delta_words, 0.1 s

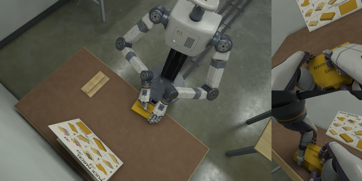R 179 1340 438, 25 87 -43, -36 -33 -87, 28, tips 17 17 107, 16 77 108, 6 43 75, -10 40 66, -22 39 60. L 206 1335 392, -18 98 3, 44 6 90, 96, tips 14 1 125, 21 -112 120, 4 -114 121, -13 -109 120, -28 -107 100. Base. Camera 1360, 6 92 38, 100 -7 0

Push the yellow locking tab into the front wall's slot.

R left 6 down 3 near 7 tipnear 3 cw 1 tipleft 1t498499500i499501500m500500500r500500500l500500500 L down 1 tipaway 0 close 13t500471500i500518504m501517503r500500500l500500500
